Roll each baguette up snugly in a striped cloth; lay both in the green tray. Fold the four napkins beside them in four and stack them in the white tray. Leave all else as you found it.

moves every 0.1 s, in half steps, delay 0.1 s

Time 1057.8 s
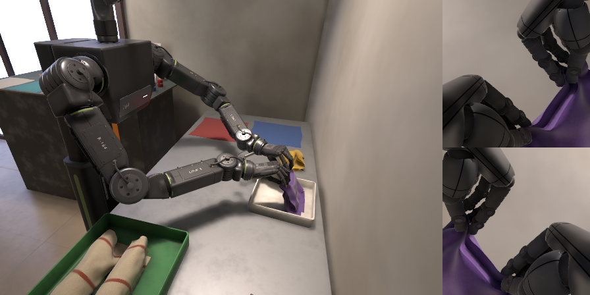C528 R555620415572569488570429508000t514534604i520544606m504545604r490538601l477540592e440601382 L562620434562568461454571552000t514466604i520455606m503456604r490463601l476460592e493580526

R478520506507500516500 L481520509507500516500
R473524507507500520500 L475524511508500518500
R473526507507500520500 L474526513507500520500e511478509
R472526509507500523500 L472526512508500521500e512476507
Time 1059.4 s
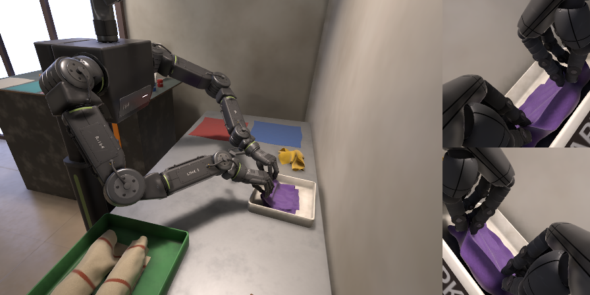C528 R542634420541591499591459500000t513535604i520544606m504545604r490538601l477540592e439599377 L549634439532591473432542561000t514466604i520455606m503455604r490463601l476460592e497570529

hold
Rr500501500 Lt502479490
Rt501513494i497489495m500500499r499505501l499504501 Lt501486494i497511496m501500500r500495501l499496500
Rt500499499i498502499m500506501r499513502l499512501 L499498502500500500500t499501499i498498499m500493501r499487502l499489501
Rt500488501i499512500m500510501r499516502l499518501 Lt499511500i499488499m500489501r499483502l499484501
Rt500486501i499511498m500510501r500510500l500513500 Lt499513501i499486500m500489501r500489500l501486499
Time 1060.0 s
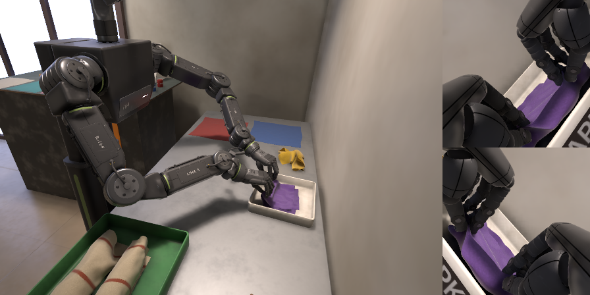C528 R541634420541591499591459500000t513535603i518546606m503547604r490543602l476545593e439599377 L549634439532591473432542561000t514466604i518454607m504453604r490457602l476455592e497570528

Rt500488501i499510499r500508500l501505499 Lt499511501i499490499m500494500r500492500l501492499
Rt500495500i500504499l501503499 Li500498499m500498500
Ri500501500r500503500 Lt500501500
hold
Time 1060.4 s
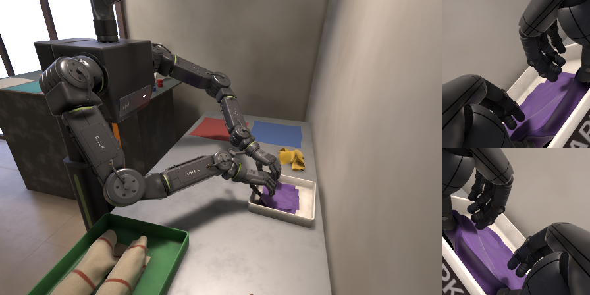C528 R541634419541591499591459500023t513522604i517557605m503557605r489556602l477557592e439599377 L549634439532591473432541561023t513478604i517442605m503443605r489444602l476442592e497570529

Rm500499500
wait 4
R497498501 L497498501
R496496500 L497496501
R496492500501500503500 L495492501501500503500
R495488501 L495488501
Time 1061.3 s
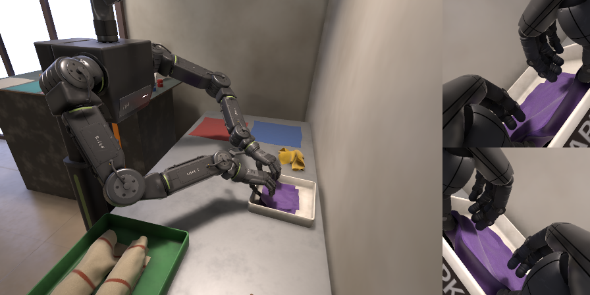C528 R541634419541591499591459500023t513521604i518557605m503556605r490557602l477559592e439599377 L549634439532591473432541561022t513478604i518443605m503443605r489443602l476442592e497570529

R495482501502500504500 L495484501501500505500
R495480501502500504500 L495480501
R496474500501500505500 L495474501503500506500
R497468501503500506500e517482487 L497468501503500506500
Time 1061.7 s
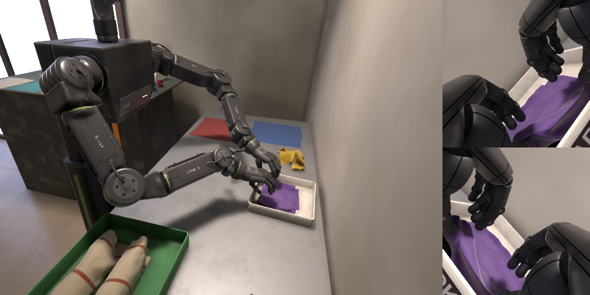C528 R541631419539592500592461499023t513521604i518557605m503556605r490557602l477559592e440598376 L548631439529592474431539561022t513478604i518443605m503443605r489443602l476442592e498567529

R500464500502500508500 L500464500503500506500
R503464499502500508500 L503464499502500508500
R503466499502500508500 L501466498502500508500
R501470498503500506500 L501470498503500506500
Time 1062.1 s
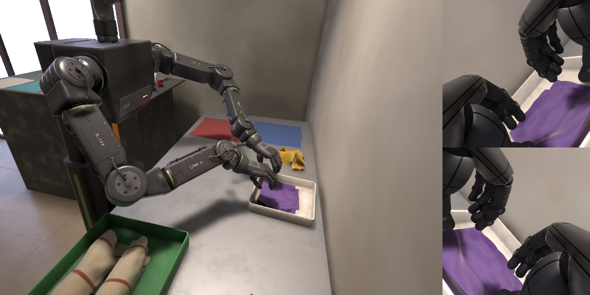C528 R541626420535594501594465499023t513521604i518557605m503556605r490557602l477559592e442596374 L548626439525594475430535562022t513478604i518443605m503443605r489443602l476442592e500562530

R501476498 L501476498
R501482498 L501482498502500504500e509476489
Le506480494
hold
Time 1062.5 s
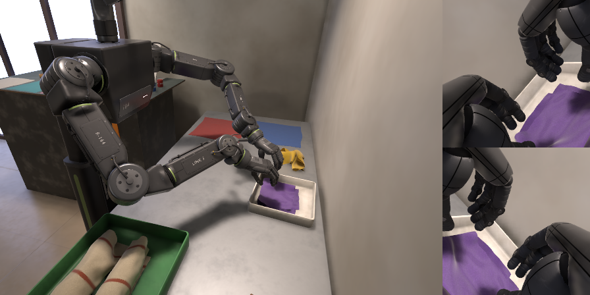C528 R541622419532595502595468498023t513521604i518557605m503556605r490557602l477559592e444594373 L549622439523595477429533562022t513478604i518443605m503443605r489443602l476442592e502557529

R497498501
hold
hold
R494494499501500503500t500493500i500507500m500507500r500507500l500507500 L496494502t500506500i500494500m500494500r500493500l501493500
R490488497t500492500i500508500m500509500r500509500l500509500 L492488505502498501500t500509500i500491500m500491500r500491500l501491500
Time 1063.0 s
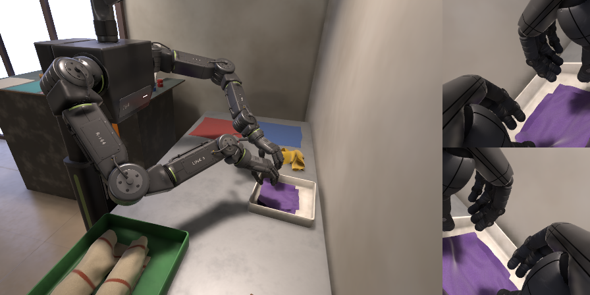C528 R541622419532595502595468498023t513521604i518557605m503556605r490557602l477559592e444594373 L549622439522595477428532562022t513478604i518443605m503443605r489443602l476442592e502555529

R483478493500498504500m500508500 L488478509503498502500
R477470489497498505500 L482468510505498503500
R467458485498496508500 L476458514507496504500
R460452481497496510500 L470452519509494505500
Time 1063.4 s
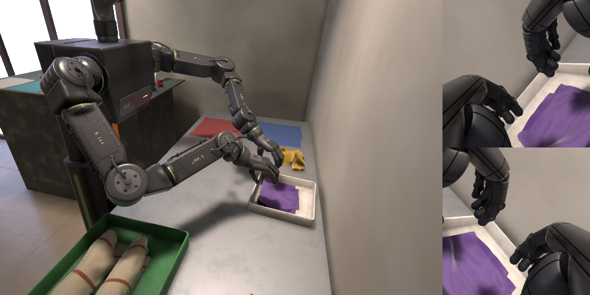C528 R539619418530595502595470499039t513514604i518565605m503565605r489566602l477568592e444592371 L547619440522595478428530562039t513486604i518434605m503434605r489434602l477433592e502553530

R450450478496496511500 L462452529510494506500
R444454474497494512500 L457454537509496508500e495448527
R436460471497494512500 L450460545509496508500
R431468471498492511500 L447468550508496507500
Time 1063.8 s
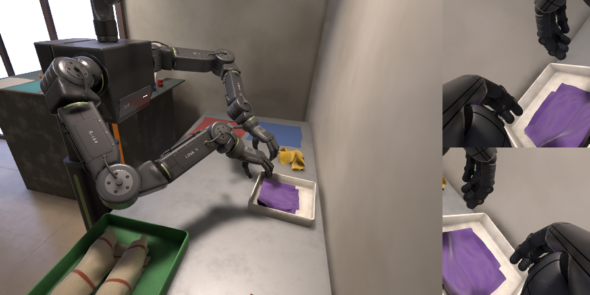C528 R532612415525597501597475502039t513514604i518565605m503566605r489566602l477568592e442589365 L542612444519597484425525561040t513487604i518434605m503434605r489434602l477433592e502545534

R426474468498492511500e462474447 L442476554507496509500
R423480469498492511500e456472444 L440480558507498509500
R425484470499492509500 L442484559507498509500
R428486472499492509500 L444486555505498508500
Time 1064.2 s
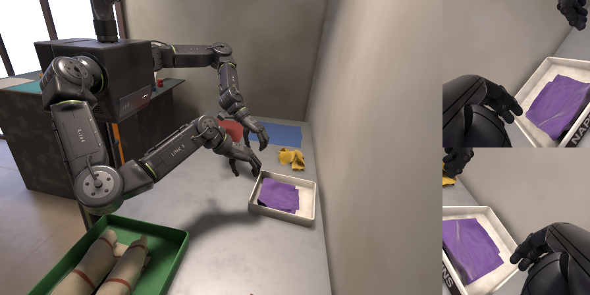C528 R520607410520598501598480506039t513514604i518565605m503566605r489566602l477568592e435585356 L533607453516598488423520560040t513487604i518434605m503434605r489434602l477433592e499540543

R438488475499492509500 L453488549505498508500
R449490477500494507500 L461490539
R464492483500496507500 L471492529504498505500
R474494489 L479494520
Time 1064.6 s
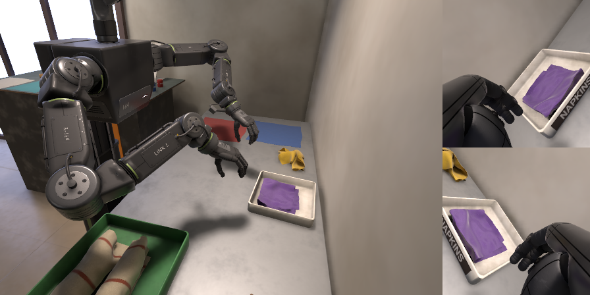C528 R509605405515599502598485511039t513514604i518565605m503566605r489566602l477568592e428581349 L525605462512599490421515560040t513487604i518434605m503434605r489434602l477433592e494538551

R484496495501498503500
hold
L496500502
hold
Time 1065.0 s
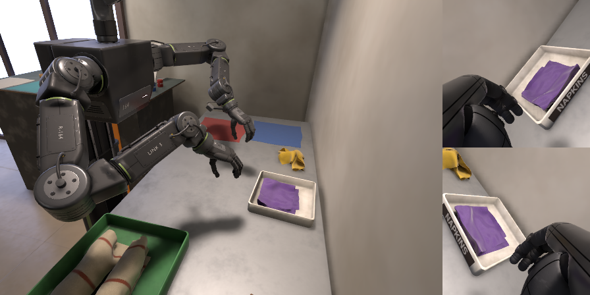C528 R506604404513599502598486512039t513514604i518565605m503566605r489566602l477568592e425580347 L522604464511599492421514559040t513487604i518434605m503434605r489434602l477433592e493538553

hold
B500503500
B500511500
B500522500
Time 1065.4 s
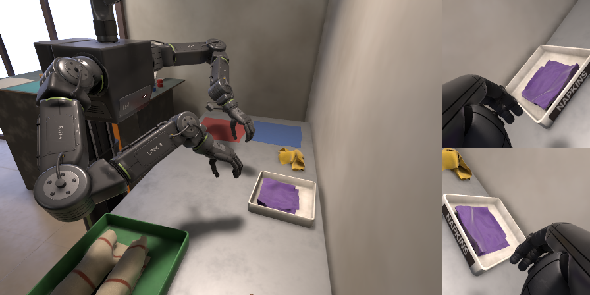C528 R506604404513599502598486512039t513514604i518565605m503566605r489566602l477568592e425580347 L522605465511599492421513559040t513487604i518434605m503434605r489434602l477433592e493538554

B500533500
B500543500
B501551499
B501558499
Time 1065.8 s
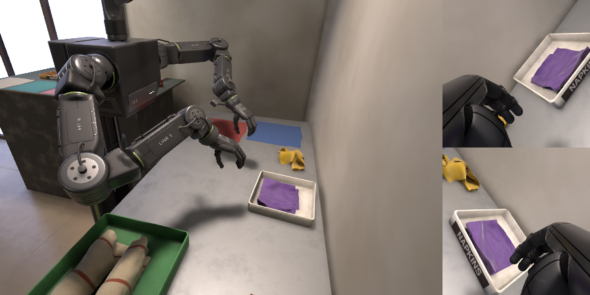C528 R510604420513599502598487512039t513514604i518565605m503566605r489566602l477568592e429580360 L526605480511599492421514559040t513487604i518434605m503434605r489434602l477433592e496538567

R498500499 B500562500
B500563500
B500562500
B500559500
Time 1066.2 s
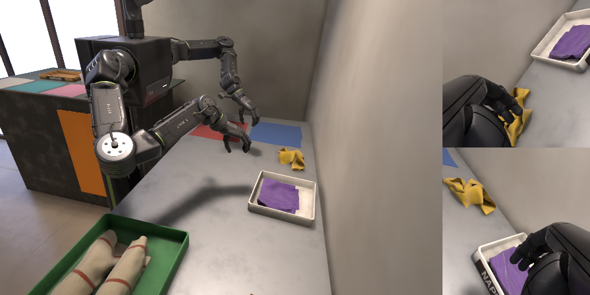C528 R517604445513599502598487512039t513514604i518565605m503566605r489566602l477568592e435580385 L534605506511599492421514559040t513487604i518434605m503434605r489434602l477433592e503538591

B500554499
B501547499
B501538500
B500527500
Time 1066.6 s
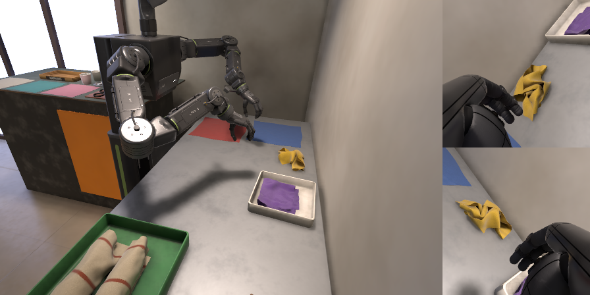C528 R523604467513599502598487512039t513514604i518565605m503566605r489566602l477568592e441580408 L540605528511599491421514560040t513487604i518434605m503434605r489434602l477433592e510538614

B500516500
hold
hold
hold
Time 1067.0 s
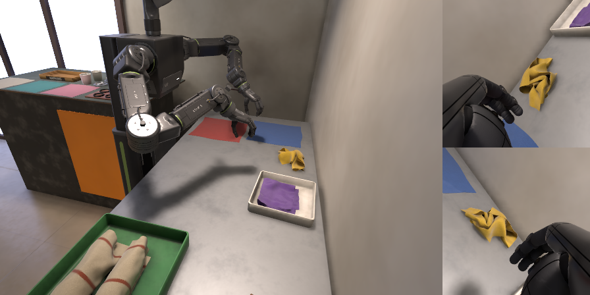C528 R525604472513599502598487512039t513514604i518565605m503566605r489566602l477568592e443579415 L541605533511599492421514560040t513487604i518434605m503434605r489434602l477433592e512538621

hold
hold
hold
L497498501
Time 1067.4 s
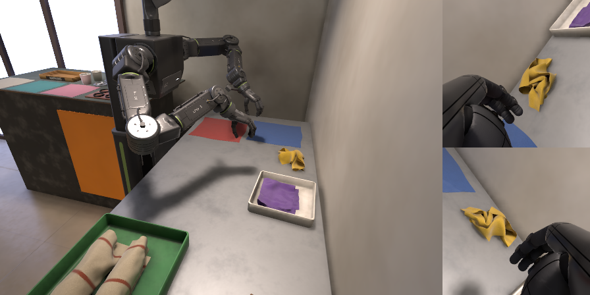C528 R525604472513599502598487512039t513514604i518565605m503566605r489566602l477568592e444579415 L541605533511599492421514560040t513487604i518434605m503434605r489434602l477433592e512538621

hold
hold
hold
hold
R501500503501498498500 L504500500498502499500
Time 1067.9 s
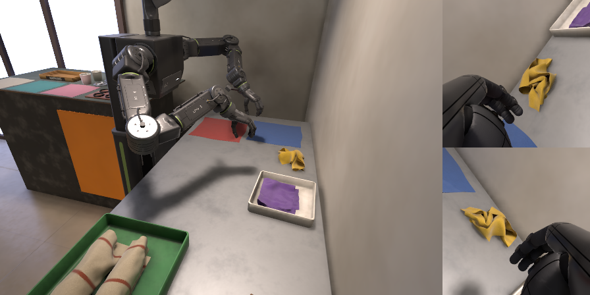C528 R525604472513599502598487512039t513514604i518565605m503566605r489566602l477568592e444579415 L541605533511599492421514560040t513487604i518434605m503434605r489434602l477433592e512538621

R506502506500496496500 L511502497498504496500
R514504508501494494500 L525506494492510493500
R522506513502490492500 L536510491490514489500
R531510518502486489500 L551514488485520486500
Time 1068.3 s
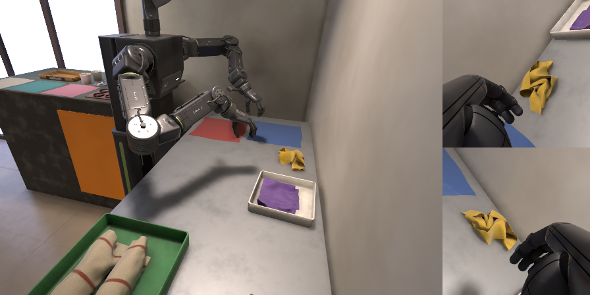C528 R526605473515599503598484514039t513514604i518565605m503566605r489566602l477568592e444580416 L544605532513599489423517562040t513487604i518434605m503434605r489434602l477433592e512539622

R539510525502484485500 L563518484482522483500
R544514528503482483500 L571520482479526481500
R546514529504480481500 L577522480477528480500
R547516527504480481500 L578524478477530480500
